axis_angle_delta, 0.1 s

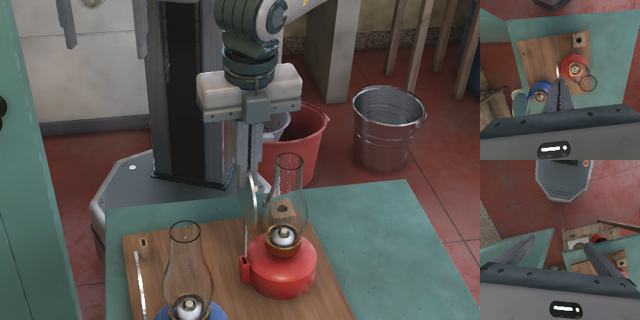R 461 35 1036, 0 0 -100, 0 100 0, 128. L 741 368 1021, 0 0 -100, -47 88 0, 3. Camera 1416 516 1604, -76 -18 -63, -24 97 2

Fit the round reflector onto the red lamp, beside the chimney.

right position: 0.0 0.0 0.0; rotation: 0.72 -0.69 0.00 0.1
left position: 0.1 0.0 -0.6; gripper: 0.0
